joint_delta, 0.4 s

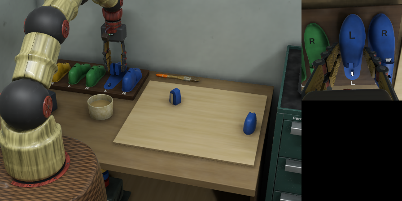R joints -4 55 16 50 0 58 4, 820 55 855, 0 0 -100, -1 -100 0, 50. Torso joints 228. Base. Camera -886 -600 1822, 81 24 -53, 27 -96 -2

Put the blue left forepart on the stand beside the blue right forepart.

R503506497496508509497490 B500500500
